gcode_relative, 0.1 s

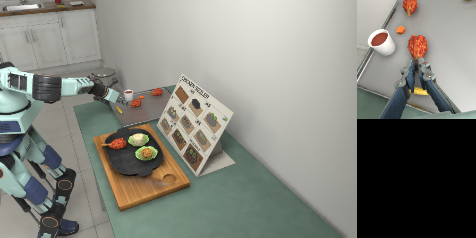R 498 238 48, 48 55 -68, 75 -66 -1, 9. Base. Camera 697 -1159 807, 6 85 -53, 100 -7 -1

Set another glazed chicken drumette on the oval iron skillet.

G91 G1 X-0.1 Y-0.5 Z8.0 A0.0 B0.0 C0.0 S7.4
